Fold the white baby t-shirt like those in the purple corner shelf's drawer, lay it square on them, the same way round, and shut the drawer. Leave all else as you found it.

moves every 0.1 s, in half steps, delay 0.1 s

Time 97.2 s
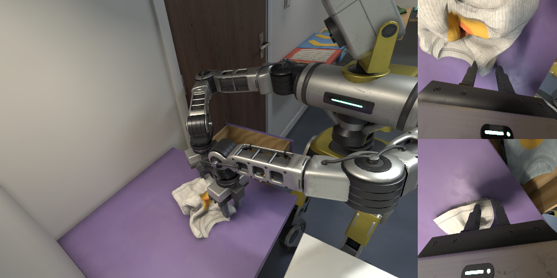C535 R482641393500600500593500536030e490583465 L499641356500600500575500566040e559578317

hold
R500502500 L500502500
hold
R500502500 L500504500
R500502500 L500506500
R500504500 L500506500
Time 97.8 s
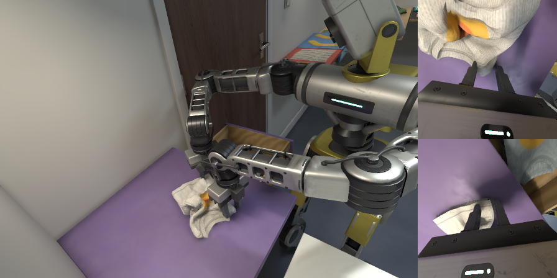C535 R482642393500600500593500536030e490583465 L499642356500600500575500566040e559579317

R500506500 L500506500
R500506500
R500506500 L500504500
hold
hold
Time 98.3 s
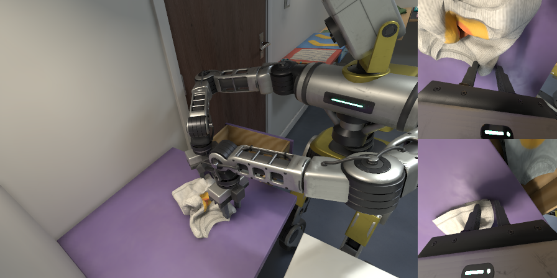C535 R482642393499600500593501536030e490583465 L499643356500600500575500566040e559579317

R500506500500500500495 L500504500502500499494
R500504500
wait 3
L500506500
hold
L500504500
R501506502500500497496 L500504500500500500493
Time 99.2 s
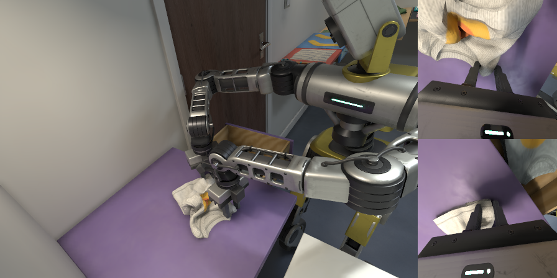C535 R482642393499600500593501536026e490583465 L499643356500600501575500566034e559579317

hold
R501504502
hold
hold
hold
R501506502
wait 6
R501504502
hold
L501506502
hold
R501506502 L501504502
hold
hold
